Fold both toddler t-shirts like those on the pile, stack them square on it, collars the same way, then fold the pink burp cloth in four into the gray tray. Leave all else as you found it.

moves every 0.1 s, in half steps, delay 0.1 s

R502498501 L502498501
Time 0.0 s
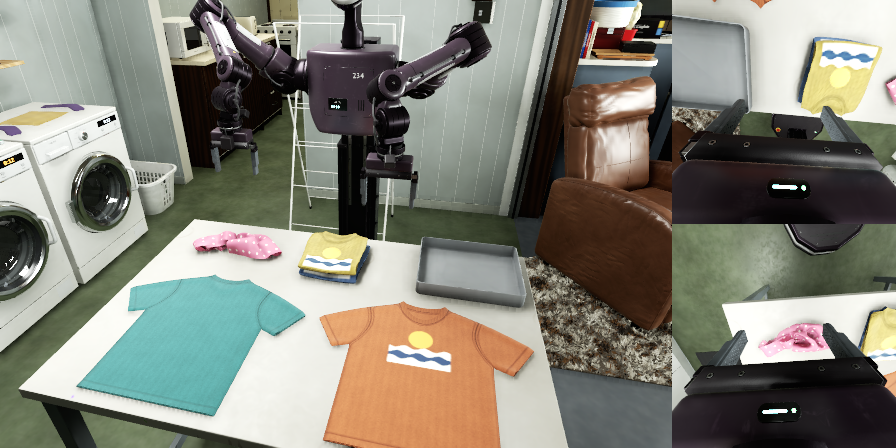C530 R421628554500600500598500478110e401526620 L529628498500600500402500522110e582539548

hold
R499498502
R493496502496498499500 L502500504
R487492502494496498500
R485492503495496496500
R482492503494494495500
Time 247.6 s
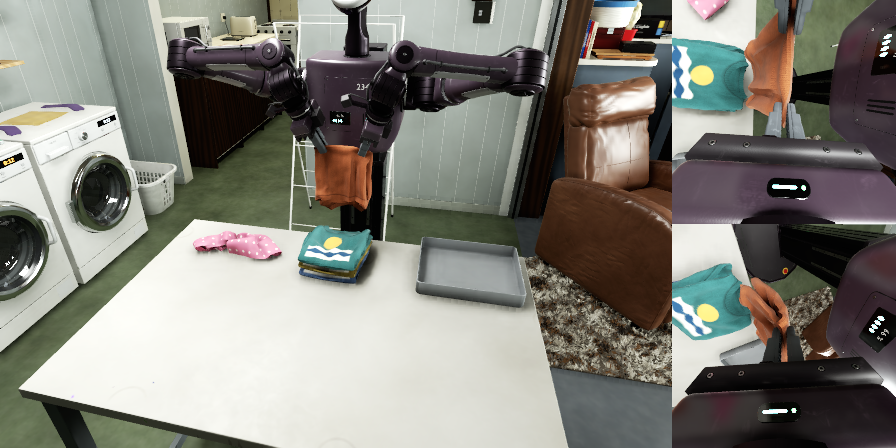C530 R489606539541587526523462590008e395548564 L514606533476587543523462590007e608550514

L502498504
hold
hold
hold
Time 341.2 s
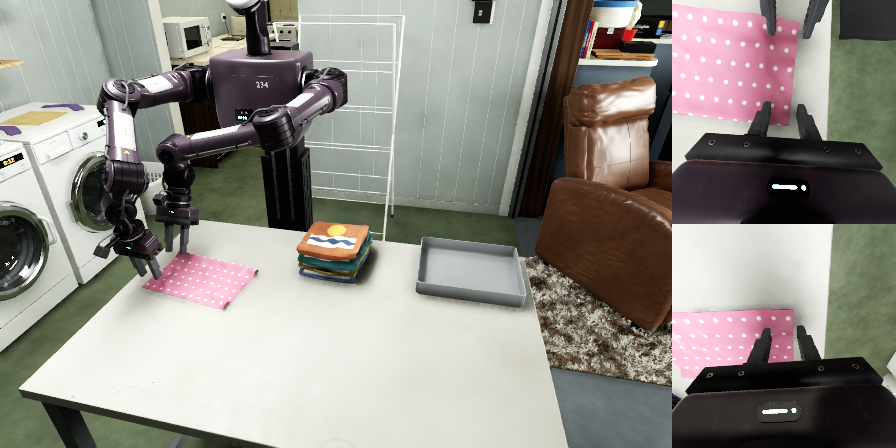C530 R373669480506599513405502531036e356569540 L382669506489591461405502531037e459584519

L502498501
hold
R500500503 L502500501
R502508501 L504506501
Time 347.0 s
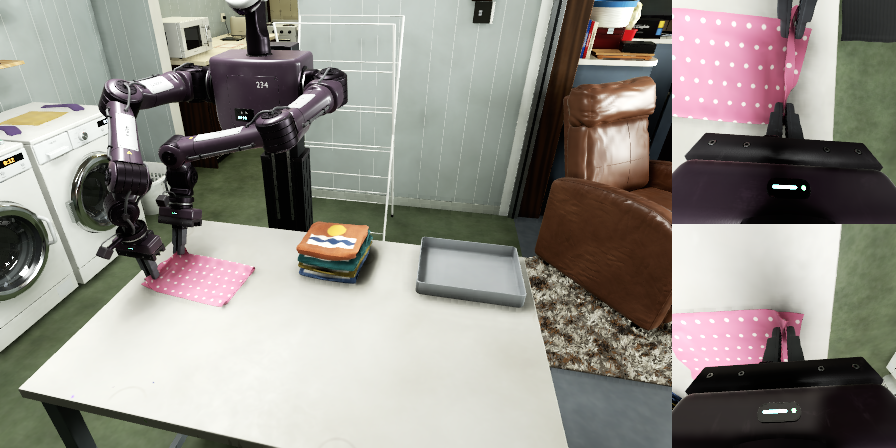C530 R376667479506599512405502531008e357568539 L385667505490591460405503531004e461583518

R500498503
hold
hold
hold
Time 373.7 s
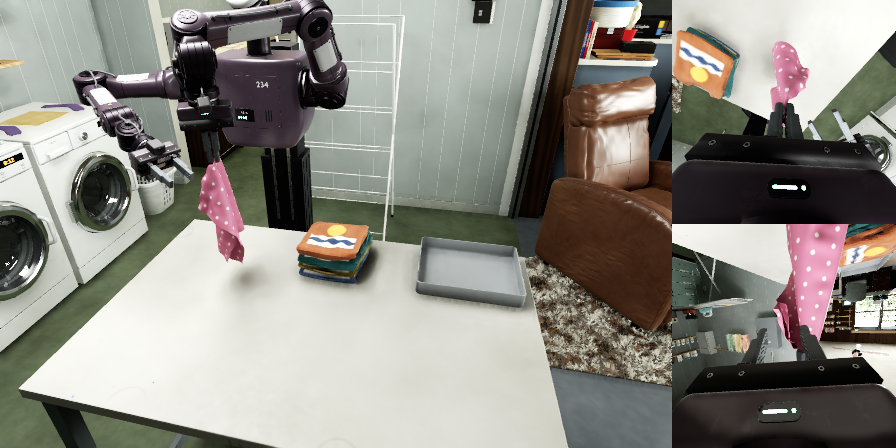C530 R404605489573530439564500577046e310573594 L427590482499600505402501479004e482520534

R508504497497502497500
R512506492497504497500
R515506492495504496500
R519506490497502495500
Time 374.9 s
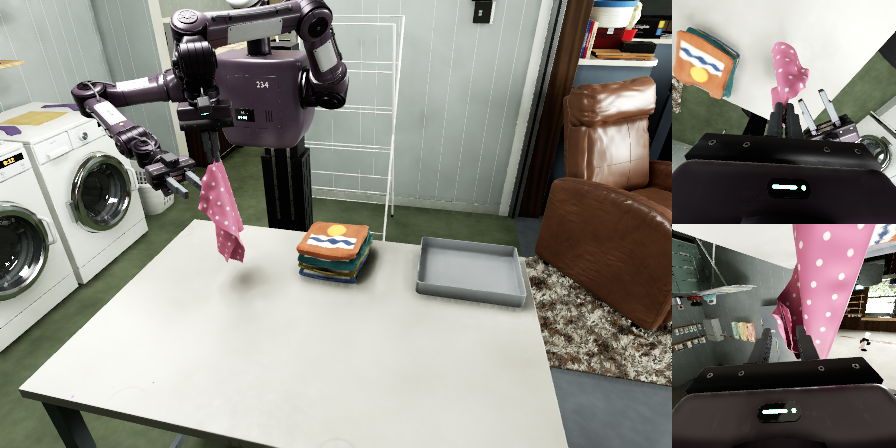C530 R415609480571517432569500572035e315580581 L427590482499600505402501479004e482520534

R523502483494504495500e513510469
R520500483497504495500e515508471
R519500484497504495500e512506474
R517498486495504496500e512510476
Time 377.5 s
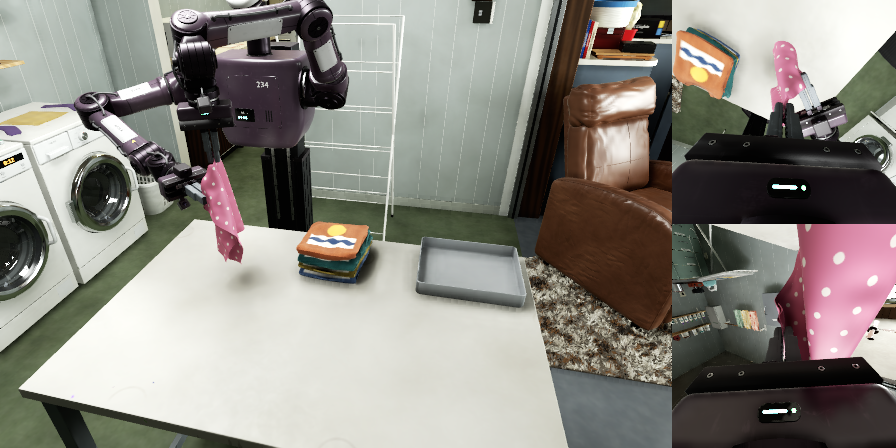C530 R422610473569507428572500569008e320585571 L427590482499600505402501479004e482519534

hold
R502498501500500500497
hold
hold
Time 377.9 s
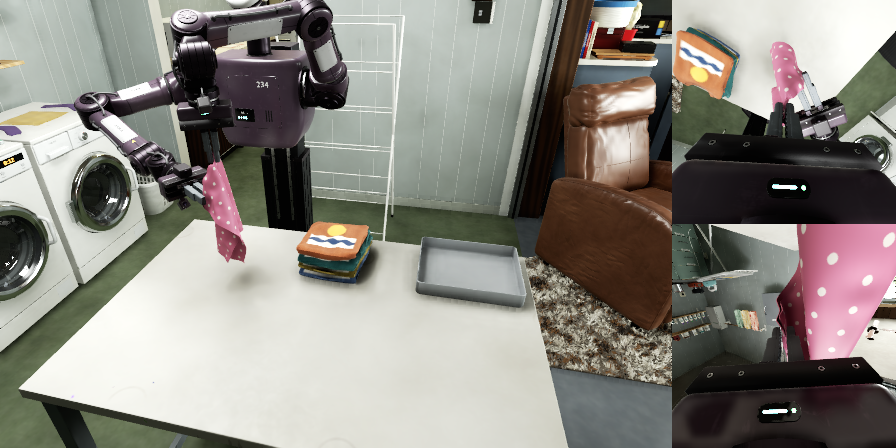C530 R422610473569507428572500569008e320585572 L427590482499600505402501479004e482519534

R503498503500500500509
hold
hold
hold
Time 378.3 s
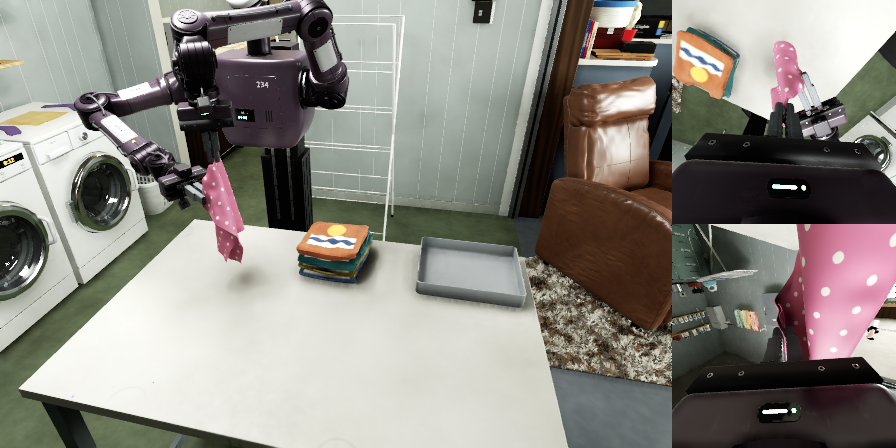C530 R422610473569507428572500569007e320585572 L427590482499600505402501479004e482519534

R502498501499500502497
hold
hold
R503500503
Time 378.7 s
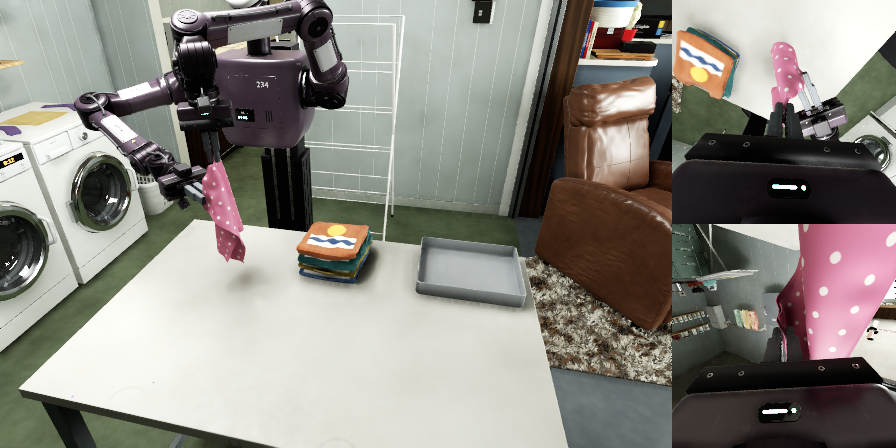C530 R422610473569507428572500569007e320585572 L427590482499600505402501479004e482519534

hold
hold
hold
R503498503500500500497
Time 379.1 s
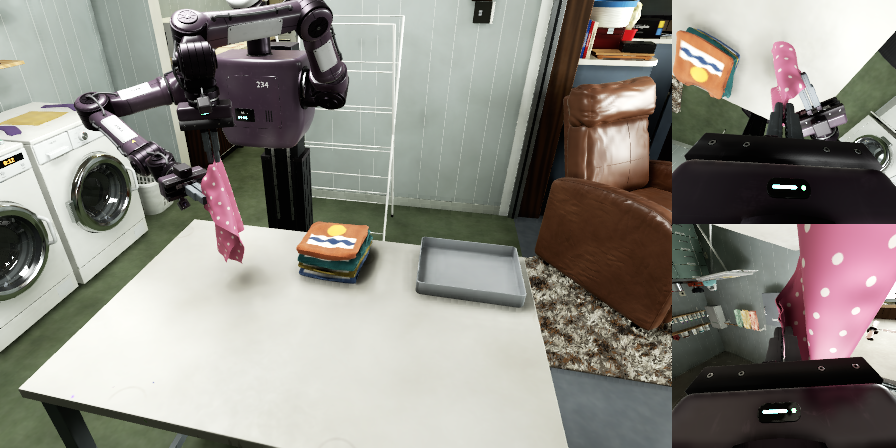C530 R422610473569507428572500569003e320585572 L427590482499600505402501479004e482519534

hold
hold
hold
hold
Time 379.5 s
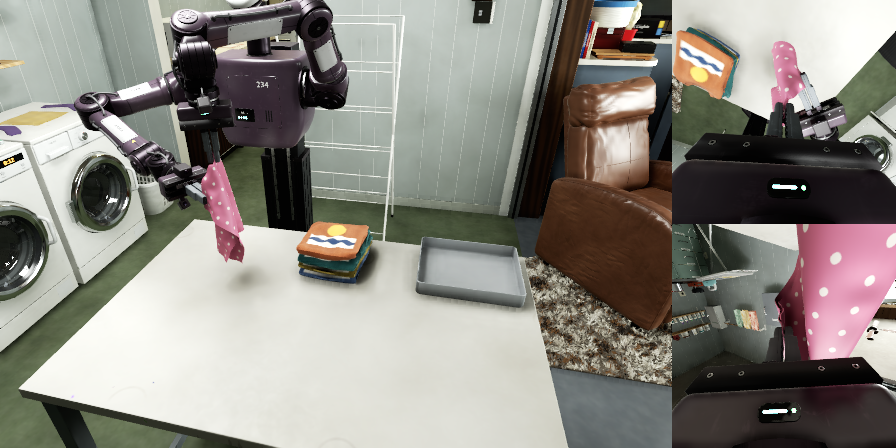C530 R422610473569507428572500569003e320585572 L427590482499600505402501479004e482519534

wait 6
R498498506505496504500 L505498504499510504500
R495496509506492508500 L508496507499522504500
R495492512508492509500 L510494506499526504500
R494492513508492509500 L508494507496526505500
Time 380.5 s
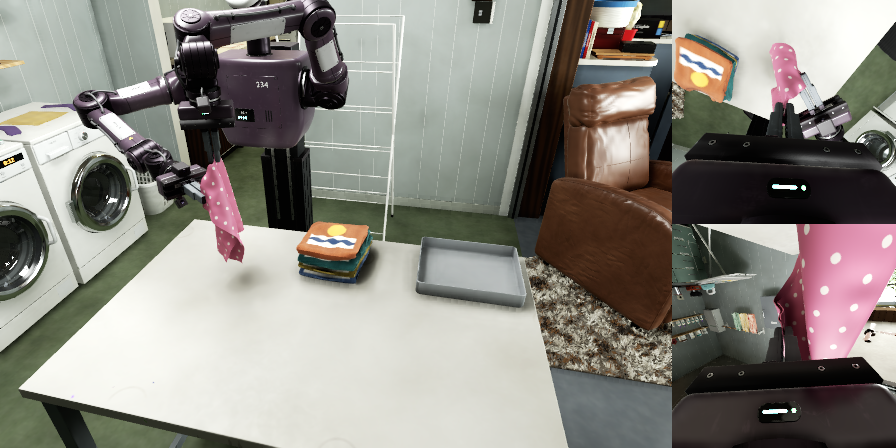C530 R421610474571512431570500572003e318582573 L428590482498600505401499490004e485519535

R494494513508490509500 L506494505496526505500
R494494513508490509500 L509496505497526503500
R495492512508492509500 L509496505499526504500
R495492512506492511500 L509494505498526506500
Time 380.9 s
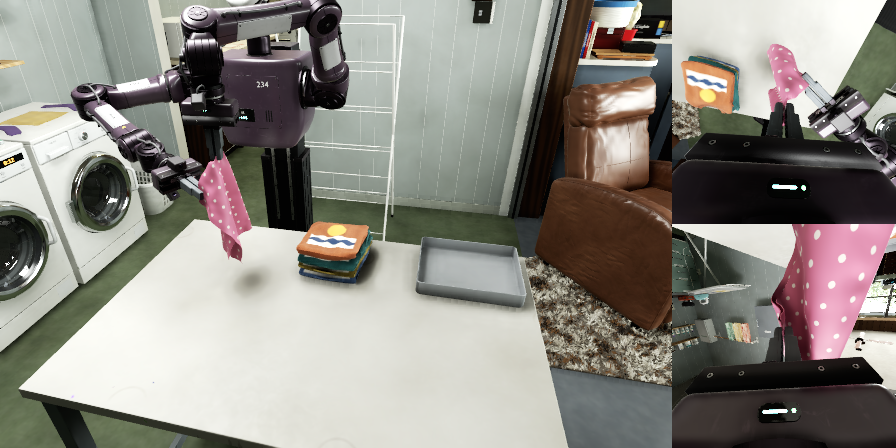C530 R419608477575522437565501576003e317577575 L429589483495600503401495512004e489517536

R497492513508490509500 L510494506498526506500
R497490513506490508500 L509494508497526503500e508492509
R495488512506490508500 L509494508497526503500
R497490513508490509500 L508494507497526503500
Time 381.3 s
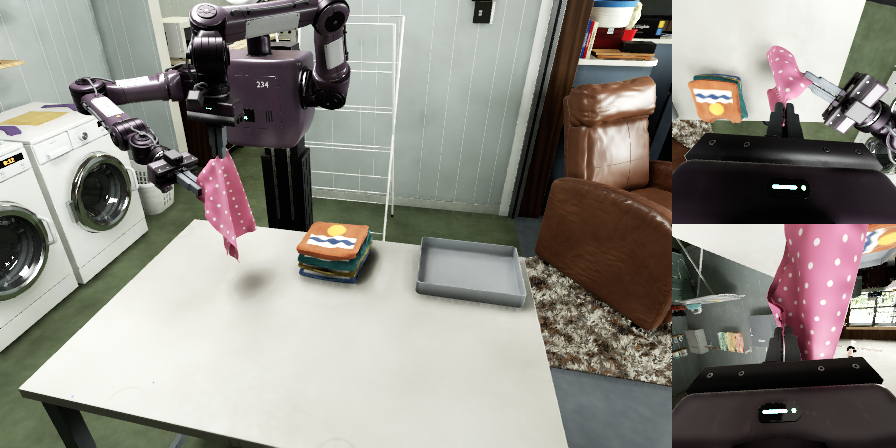C530 R418607479577529443559501580003e316574576 L431588484493600503405493530004e493515538

R497490513508492509500 L509496505499526504500e511506494
R498490514506492511500 L512496505499526504500e514506493
R499490513506490511500 L512494505498526506500
R499488513508490509500 L509492508496526505500
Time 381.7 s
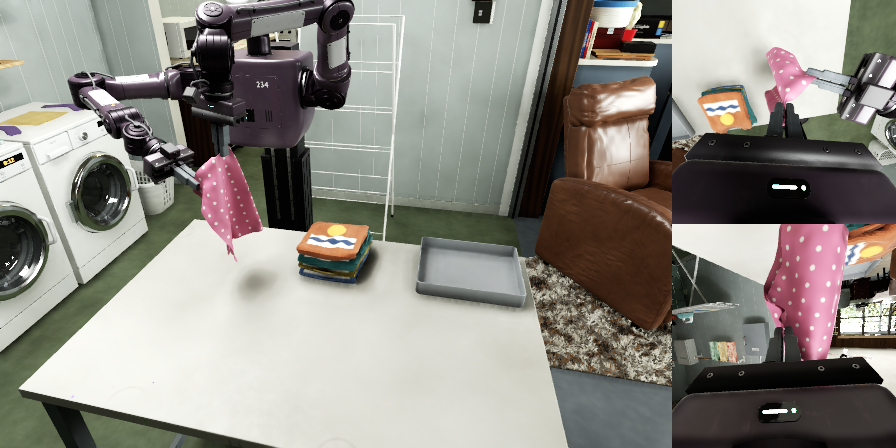C530 R417605481578537450554501584003e316569577 L432587485491600503413490548004e497516538

R498488514508492512500 L509494508496528505500
R495488515508492515500e508468491 L509492508496528507500
R498486514507492517500 L510492506496528507500
R499484513508492518500 L513492506496528507500
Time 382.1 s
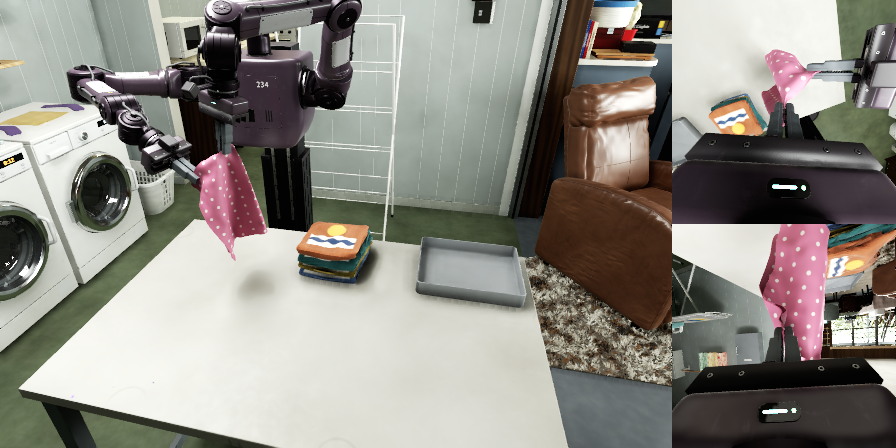C530 R416602484577549458548501588003e318563576 L434586486486599502428488568004e502515539

R498484514508492518500 L513492506496526507500e521508494
R498482514508492518500 L510492506496528507500e519508493
R500482516508492518500 L512494508495528506500e517504499
R498482517507492517500 L512492508495528506500e517506499
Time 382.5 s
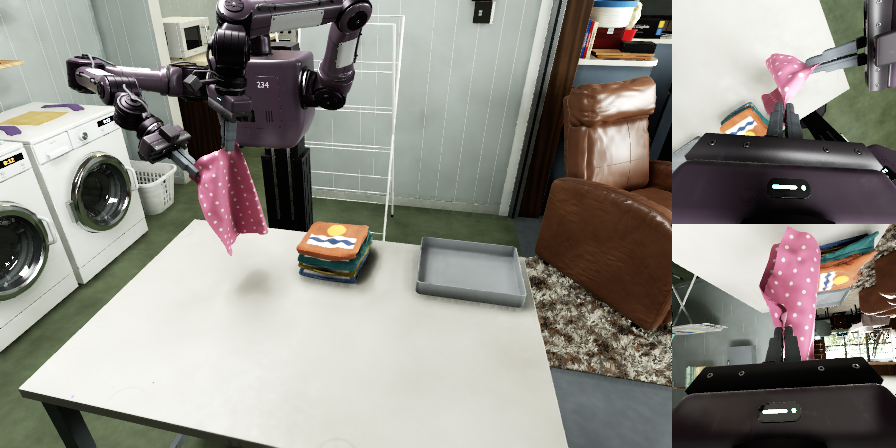C530 R416598487572560465543501590003e320556573 L435585487481598503442487581004e507516539

R500480516507494517500 L511492509496528507500e517510493
R498480514508494518500 L513492509498528506500e515506495
R500482516508492518500 L515494507498526506500e513502501
R501482514507492517500 L512494508496526507500
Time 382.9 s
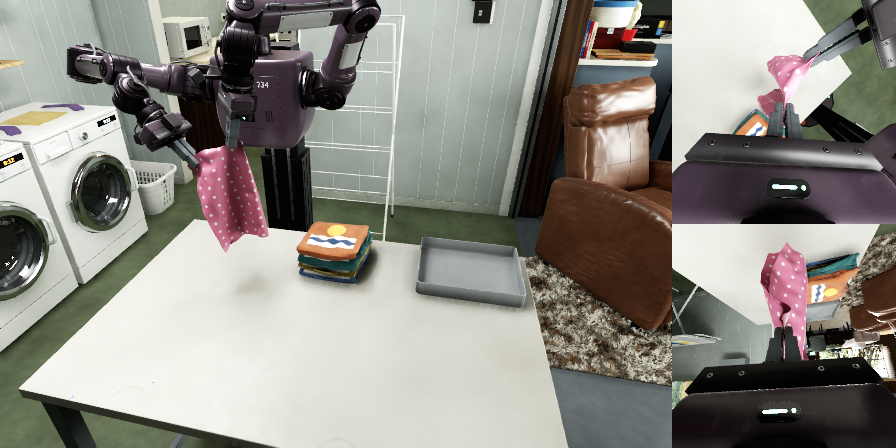C530 R416594490566570472538501593003e325549571 L437583488477597505462487591004e512517539

R501482514507492517500 L512494508495528506500
R499482513508492518500 L512492508495528506500e511508494
R499482513508494518500 L512494508496522505500e512510492
R502484513506494518500 L512496505496518505500
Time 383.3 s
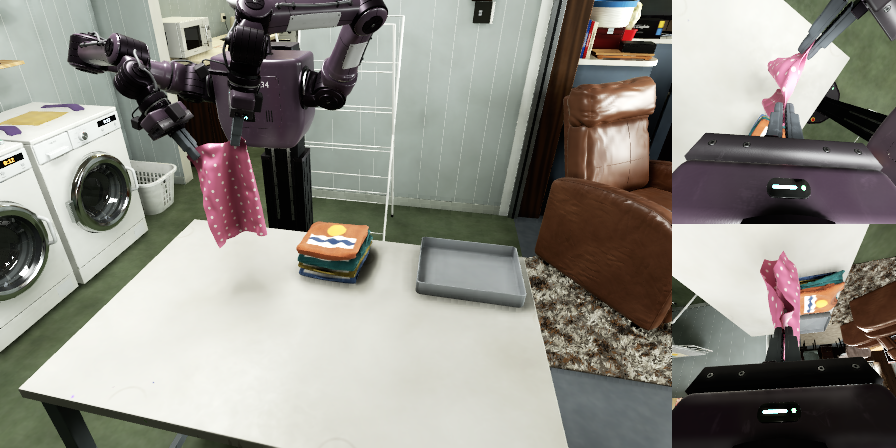C530 R416590492558579480532500595003e331541568 L439582489472596507482488598004e517519539

R502484513506494518500 L513496506496516505500
R501484514506496518500 L512494508496516505500
R501484514504496520500 L512494508493516505500
R501484511504496520500 L512496508493516505500
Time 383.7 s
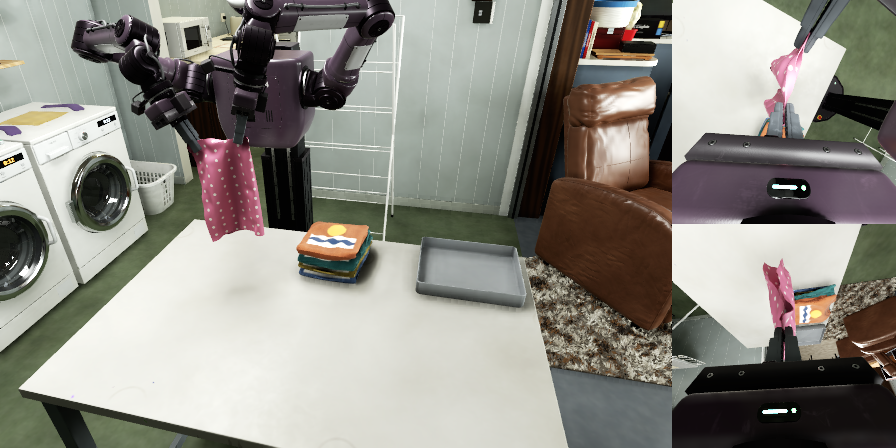C530 R417586495546588486528500596003e338533566 L441581491469595507498492600004e521519540

R501484511506496518500 L512496508496516505500e509512492
R501484511506494518500 L510498506496516505500
R502484510506494518500 L510498506495516503500
R501484511506496518500 L512496508495516503500
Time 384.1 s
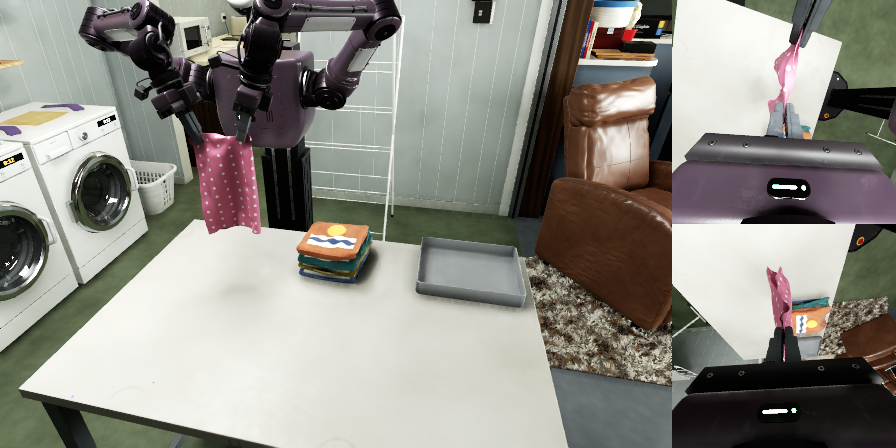C530 R418583496536593491525500597003e348526564 L442581492465593508509495599004e525522540

R502484513504496520500 L512496508495516503500
R501484511503496518500e559462506 L510498506496516502500
R499490507502496510500e539472507 L507500504499510502500
R496496505502498504500
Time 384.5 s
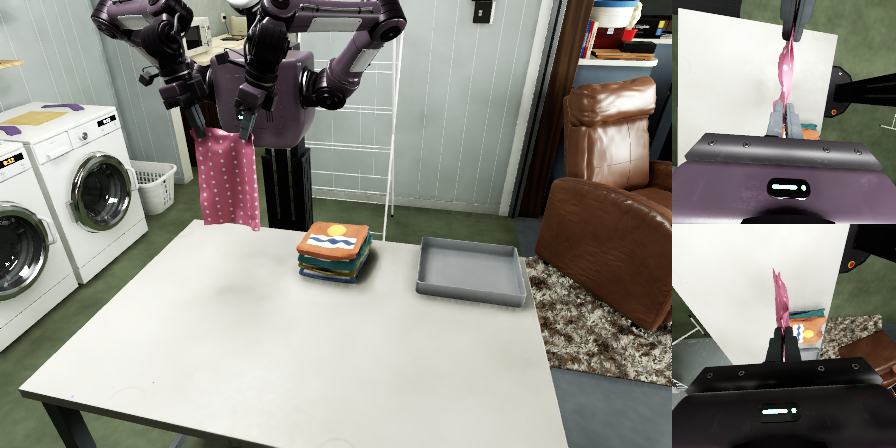C530 R419580498524597494523500597003e357519565 L444580493463593509522499598004e527522541

L502502501
hold
hold
hold
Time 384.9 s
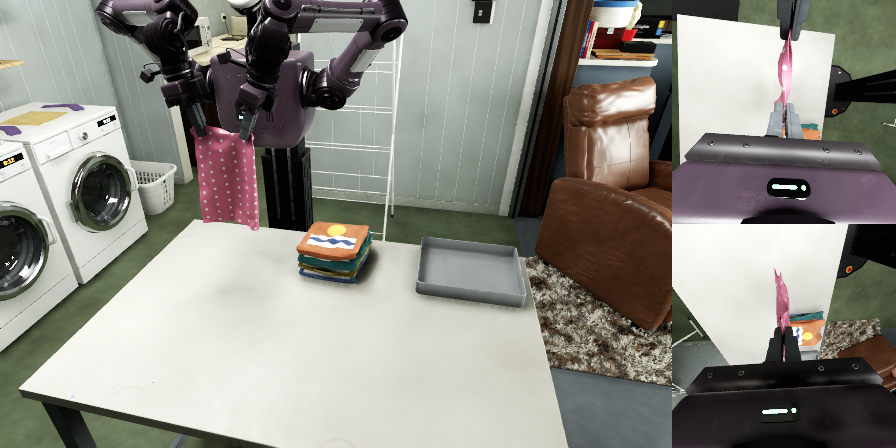C530 R419580498523597495522500597003e358519565 L444580493463592509523499597004e527522541

hold
hold
hold
hold
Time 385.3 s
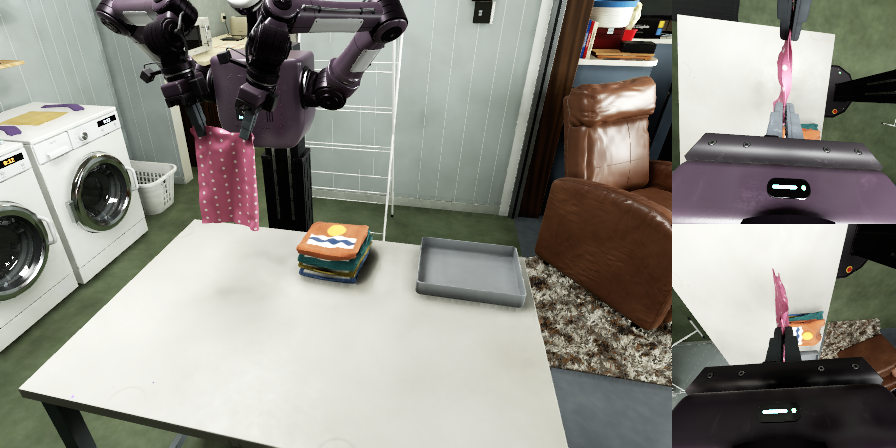C530 R419580498523597495522500597003e358519565 L444580493462592509523499597004e527522541

hold
hold
R499500502500500500504
L502500501
R502500501 L499500502
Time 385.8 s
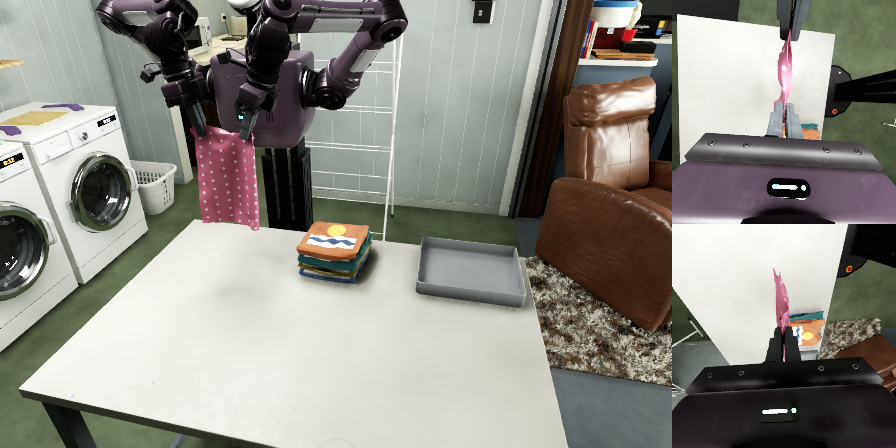C530 R419580498523597495523500597003e358519565 L444580493463592509522499597004e527522541

hold
hold
L499500504
hold
